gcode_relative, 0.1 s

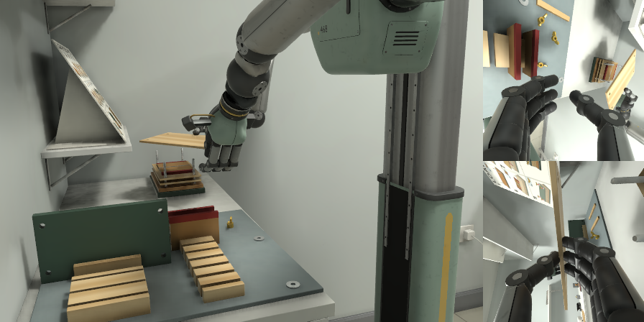R 404 -347 1047, 72 69 -3, 0 -4 -100, 0, tips 0 -12 144, 23 6 146, 0 6 146, -23 5 146. L 447 29 1055, 17 -65 -74, 7 -75 66, 17, tips 0 18 145, 23 -16 146, 0 -16 147, -23 -16 147. Base. Camera 640 908 1236, -28 -94 -21, -96 29 -3

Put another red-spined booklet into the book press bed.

T1 G91 G1 X-0.5 Y-21.7 Z-5.1 A0.1 B-0.2 C-6.0 S0.0
T2 G91 G1 X7.5 Y4.3 Z-2.2 A5.8 B1.1 C-0.8 S16.9
